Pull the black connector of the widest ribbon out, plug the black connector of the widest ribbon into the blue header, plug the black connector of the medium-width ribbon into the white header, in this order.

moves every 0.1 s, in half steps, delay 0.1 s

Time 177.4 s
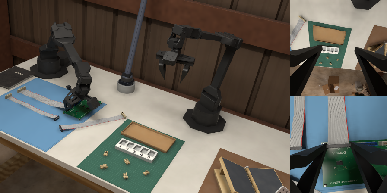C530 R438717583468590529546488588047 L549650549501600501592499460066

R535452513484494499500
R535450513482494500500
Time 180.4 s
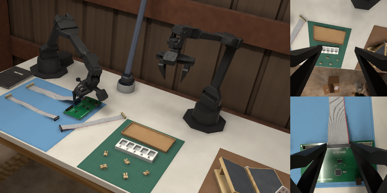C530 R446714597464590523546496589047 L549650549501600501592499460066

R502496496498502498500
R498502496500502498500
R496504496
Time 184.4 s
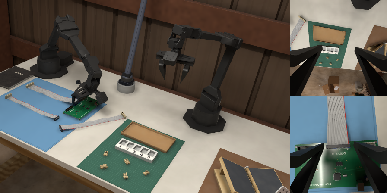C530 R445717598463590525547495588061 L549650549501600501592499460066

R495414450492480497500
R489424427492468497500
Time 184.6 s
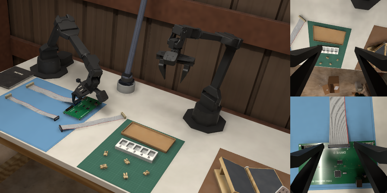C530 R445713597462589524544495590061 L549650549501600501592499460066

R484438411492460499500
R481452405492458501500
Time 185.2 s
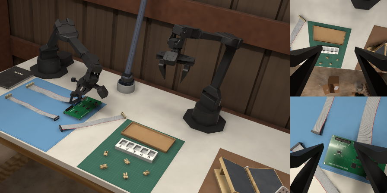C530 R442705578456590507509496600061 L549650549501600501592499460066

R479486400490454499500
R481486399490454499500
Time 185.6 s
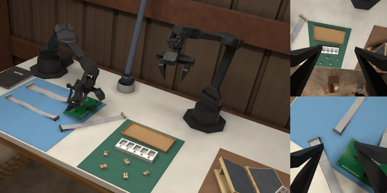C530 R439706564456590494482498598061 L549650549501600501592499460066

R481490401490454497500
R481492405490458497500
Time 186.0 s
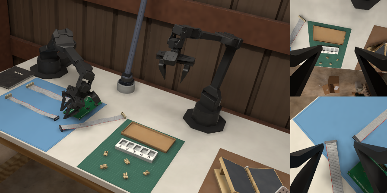C530 R437708550460590481457499590061 L549650549501600501592499460066

R494528474
R497522486
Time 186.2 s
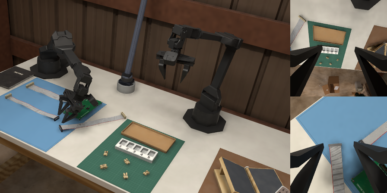C530 R436711547461590479453500588061 L549650549501600501592499460066

hold
hold
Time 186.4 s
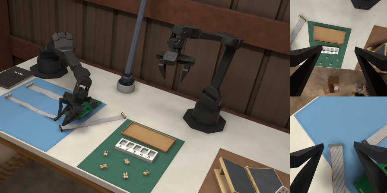C530 R436714547461590479452500588061 L549650549501600501592499460066

hold
R495488494
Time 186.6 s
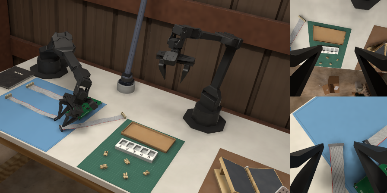C530 R436715547461590478452500587061 L549650549501600501592499460066

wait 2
R493502493496500500500
R491514491494500501500
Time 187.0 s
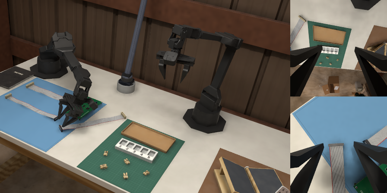C530 R436715547461590478452500587061 L549650549501600501592499460066

R491520491
R491514491
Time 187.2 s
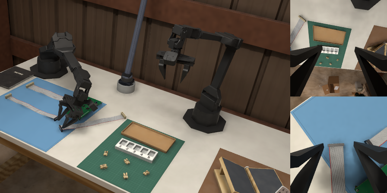C530 R436717546461589478451501587061 L549650549501600501592499460066

R493504493
hold
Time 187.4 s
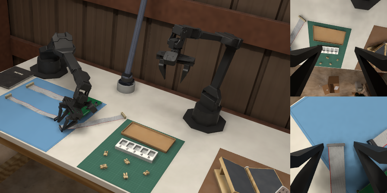C530 R436720546461589477451501587061 L549650549501600501592499460066

hold
hold
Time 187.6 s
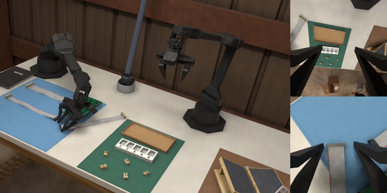C530 R436720546461589477451501587061 L549650549501600501592499460066

hold
R493486493496502500460
R493486493496502500460
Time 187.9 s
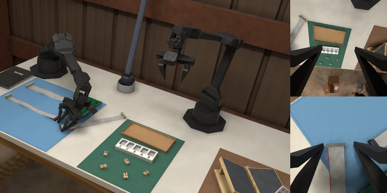C530 R436720546461589477451501587061 L549650549501600501592499460066

R493486493496502500460
R495486492496502500460
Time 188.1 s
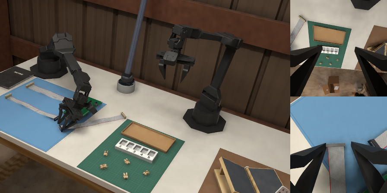C530 R435721546461589477451501587050 L549650549501600501592499460066

R495484492496502498460
hold
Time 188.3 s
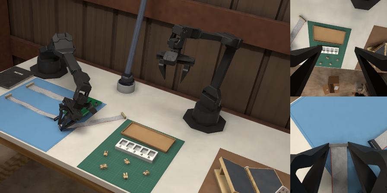C530 R435721546461589477451501587037 L549650549501600501592499460066

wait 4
R506438499493504495500
R517394506489506491500
R524360518484514483500
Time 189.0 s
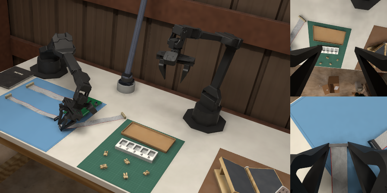C530 R435721546460589478451500587037 L549650549501600501592499460066

R530336525477520474500
R535336533475524468500
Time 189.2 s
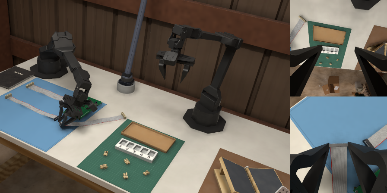C530 R435715548461590479454501589037 L549650549501600501592499460066

R534346539475526464500
R532350539474528462500
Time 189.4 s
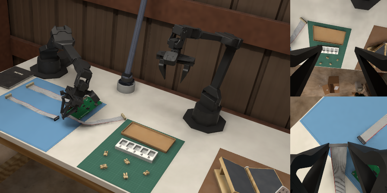C530 R437707549465591477459507591037 L549650549501600501592499460066

R530350539474528462500
R530352539474528462500
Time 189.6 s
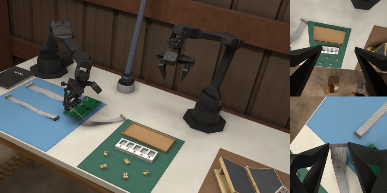C530 R440696553472592474470517594037 L549650549501600501592499460066

R530350541472528462500
R530346541472528460500
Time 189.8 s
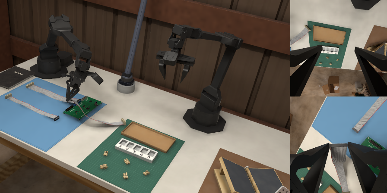C530 R442687556478593471480525595037 L549650549501600501592499460066

R532340539470528461500
R532340541470528461500
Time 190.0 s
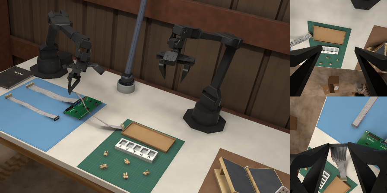C530 R444678559484593467491532594037 L549650549501600501592499460066

R530342541472528460500
R530340543472528460500
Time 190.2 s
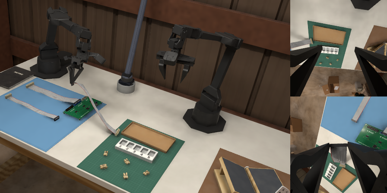C530 R446669561490592463502537593037 L549650549501600501592499460066

R526344544474528460500
R516360547480532462500
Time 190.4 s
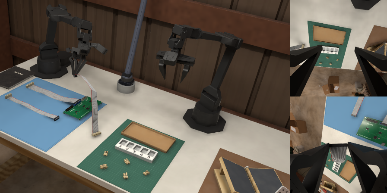C530 R448660564495591459514542590037 L549650549501600501592499460066

R508376547487534463500
R494396547495538466500
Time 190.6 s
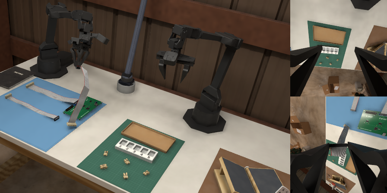C530 R450652567499589455525543586037 L549650549501600501592499460066

R484410546501540470500
R478424544507540471500
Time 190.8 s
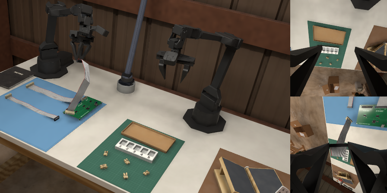C530 R450646570502589455538541583037 L549650549501600501592499460066

R476434544510540473500
R472442543512540473500
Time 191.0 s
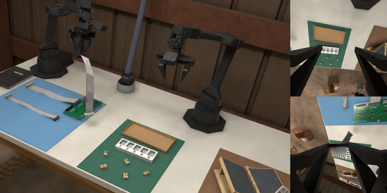C530 R449643573502591458550535579037 L549650549501600501592499460066

R468446541514540475500
R468450541516538474500
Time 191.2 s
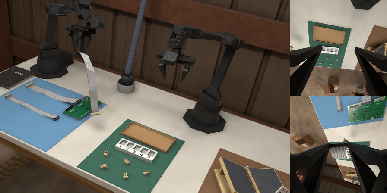C530 R448642576503592462558530576037 L549650549501600501592499460066

R468454543516538476500
R468464543518538476500
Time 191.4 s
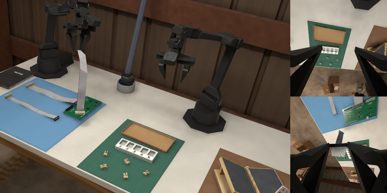C530 R446640579504595468570520569037 L549650549501600501592499460066

R468468545520538478500
R468470545520538480500
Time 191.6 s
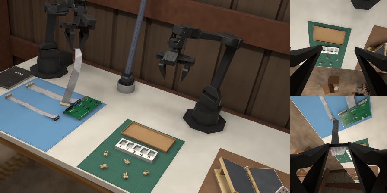C530 R445640582506596474577512562037 L549650549501600501592499460066

R468474545522540482500
R468474545520540482500
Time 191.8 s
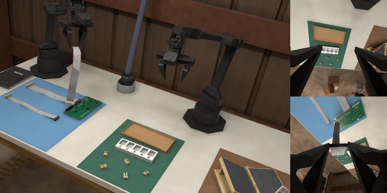C530 R443639584508597479583505556037 L549650549501600501592499460066

R468474545520540482500
R468472545521540484500
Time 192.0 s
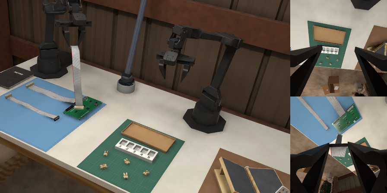C530 R441639588510599487590496544037 L549650549501600501592499460066

R470474545521540484500
R472476545521540486500
